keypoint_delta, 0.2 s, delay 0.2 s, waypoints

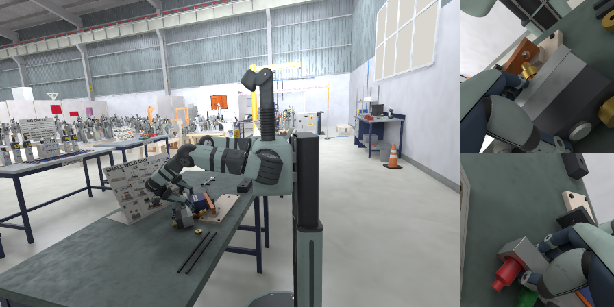R -279 491 1278, -9 99 -6, 96 10 26, 15, tips 13 26 104, 17 53 105, 4 54 105, -10 53 102. L -250 484 1055, 14 99 1, -96 13 -26, 72, tips 13 1 105, 18 -86 105, 3 -82 105, -10 -82 102. Base. Camera 518, -1 19 98, 100 6 0

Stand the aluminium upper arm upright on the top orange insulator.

R506492502501499500473498493t505536479i500477489m500487494r501493498 L508491502499494501472508493t499460497i499523503m500516499r500509501 B500501500
